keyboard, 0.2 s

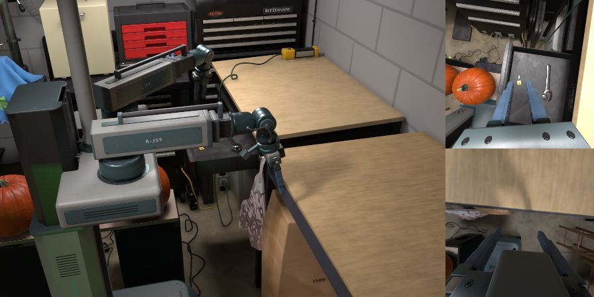R 167 806 1167, 23 97 5, 22 0 -98, 80. L -119 800 1873, -13 95 30, 90 -2 44, 26. Camera 1073, -1 50 87, 100 1 0

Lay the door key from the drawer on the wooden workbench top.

R> a5 s1 L> a9 w6 e1
